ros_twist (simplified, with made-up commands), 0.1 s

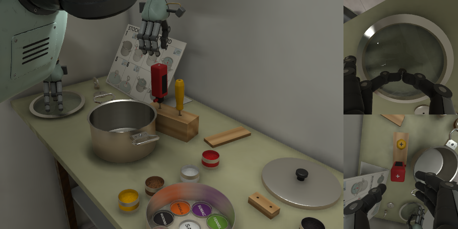R 604 -105 288, 0 0 -100, -99 15 0, 58, tips 0 -39 145, 23 37 146, 0 37 146, -23 37 146. L 605 322 38, 0 2 -100, 86 52 1, 0, tips 0 11 129, 23 -90 139, 0 -6 130, -23 -90 139. Base. Camera -328 -488 588, 83 30 -47, 34 -94 0

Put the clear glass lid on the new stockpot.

right_twist: {linear: {x: 0.000, y: 0.004, z: 0.000}, angular: {x: 0.00, y: 0.00, z: 0.00}}
right_gripper: {position: 0.058}
right_thumb: {thumb_x: 0.000, thumb_y: 0.000, thumb_z: 0.000}
right_index: {index_x: 0.000, index_y: 0.000, index_z: 0.000}
right_middle: {middle_x: 0.000, middle_y: 0.000, middle_z: 0.000}
right_ring: {ring_x: 0.000, ring_y: 0.000, ring_z: 0.000}
left_twist: {linear: {x: -0.018, y: -0.026, z: 0.207}, angular: {x: -0.01, y: 0.01, z: -0.35}}
left_gripper: {position: 0.000}
left_thumb: {thumb_x: 0.000, thumb_y: 0.000, thumb_z: 0.000}
left_index: {index_x: 0.000, index_y: 0.015, index_z: 0.008}
left_middle: {middle_x: 0.000, middle_y: 0.000, middle_z: 0.000}
left_ring: {ring_x: 0.000, ring_y: 0.000, ring_z: 0.000}
cmd_vel: {linear: {x: 0.000, y: 0.000}, angular: {z: 0.00}}
